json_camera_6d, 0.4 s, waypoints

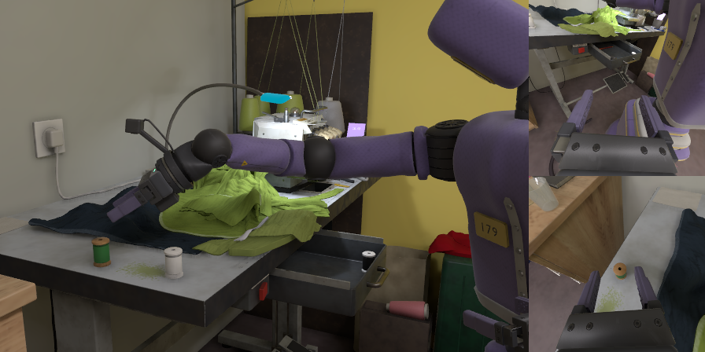R -234 52 824, -84 54 1, -13 -22 97, 50. L 280 163 609, -33 -3 94, 94 -13 33, 68. Camera 447, 0 -98 -22
{"right": {"position": [-0.234, 0.052, 0.824], "rotation": [-0.527, -0.811, -0.256, -0.133, -0.219, 0.967], "gripper": 0.050}, "left": {"position": [0.280, 0.163, 0.609], "rotation": [-0.109, -0.991, -0.072, 0.936, -0.126, 0.327], "gripper": 0.068}}

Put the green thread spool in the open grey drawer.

{"right": {"position": [-0.268, 0.109, 0.836], "rotation": [-0.527, -0.811, -0.256, -0.133, -0.219, 0.967], "gripper": 0.050}, "left": {"position": [0.280, 0.164, 0.608], "rotation": [-0.109, -0.991, -0.072, 0.937, -0.127, 0.327], "gripper": 0.068}}
